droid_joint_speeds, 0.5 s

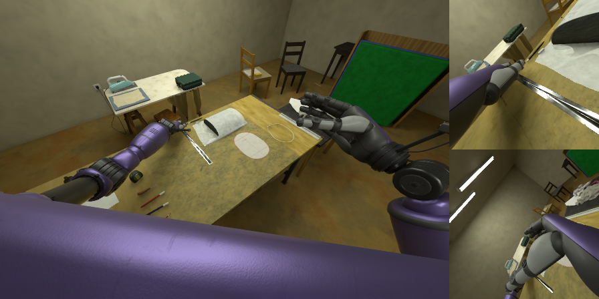R joints -1 28 3 143 49 -46 90, 621 -207 1389, 31 95 3, 94 -31 -12, 168, tips 26 -19 216, 37 182 218, 7 183 219, -22 184 213, -49 181 180. L joints 42 21 -33 47 12 -45 40, 987 515 771, 5 2 -100, -94 -34 -6, 52, tips 97 -182 130, 47 -251 169, 8 -269 178, -31 -253 171, -69 -211 155. Torso joints 677. Head 8 48. Camera 114 11 1712, 65 9 -75, 14 -99 0

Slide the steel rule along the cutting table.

[0.00, 0.00, 0.00, 0.00, 0.00, 0.00, 0.00, 0.00, 0.000, 0.000, 0.000, 0.000, 0.000, 0.000, 0.000, 0.000, 0.000, 0.000, 0.000, 0.000, 0.000, 0.000, 0.000, -0.02, -0.02, 0.00, -0.03, -0.04, 0.04, 0.03, 0.69, 0.000, 0.000, 0.000, 0.000, 0.000, 0.002, 0.000, 0.000, 0.000, 0.000, 0.000, 0.000, 0.000, 0.000, 0.000, 0.000, 0.00, 0.00]
